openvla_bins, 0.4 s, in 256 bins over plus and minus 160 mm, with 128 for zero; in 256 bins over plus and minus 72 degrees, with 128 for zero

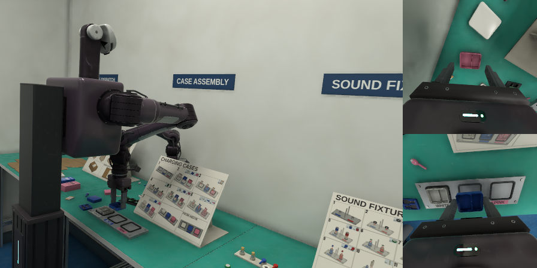R -361 302 1192, -8 99 11, 77 13 -62, 62. L -176 295 1547, -8 99 11, -29 9 -95, 74. Base. Camera 550, 8 -99 -12

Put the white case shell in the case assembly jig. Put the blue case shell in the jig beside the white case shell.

126 135 128 128 130 128 137 128 128 128 128 128 128 172 128 128 128
